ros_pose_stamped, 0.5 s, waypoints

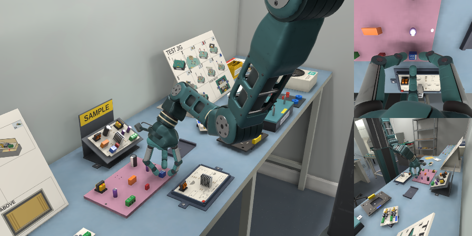R 486 -56 39, 0 0 -100, -30 -95 0, 31, tips 0 -24 152, 21 12 152, -21 12 152. Base. Camera -229 600 692, 63 -63 -44, -71 -71 0
pose: {position: {x: 0.4861, y: -0.0556, z: 0.0385}, orientation: {x: 0.988, y: -0.152, z: -0.001, w: 0.000}}
gripper: {position: 0.0309}
thumb: {thumb_x: 0.0000, thumb_y: -0.0237, thumb_z: 0.1518}
index: {index_x: 0.0206, index_y: 0.0119, index_z: 0.1522}
middle: {middle_x: -0.0205, middle_y: 0.0119, middle_z: 0.1522}
base: {forward: 0.0000, left: 0.0000, turn_left: 0.000}

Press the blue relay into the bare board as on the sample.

pose: {position: {x: 0.4861, y: -0.0557, z: 0.0303}, orientation: {x: 0.989, y: -0.151, z: -0.001, w: 0.000}}
gripper: {position: 0.0124}
thumb: {thumb_x: 0.0000, thumb_y: -0.0139, thumb_z: 0.1488}
index: {index_x: 0.0078, index_y: 0.0050, index_z: 0.1474}
middle: {middle_x: -0.0081, middle_y: 0.0049, middle_z: 0.1473}
base: {forward: -0.0005, left: 0.0000, turn_left: 0.000}
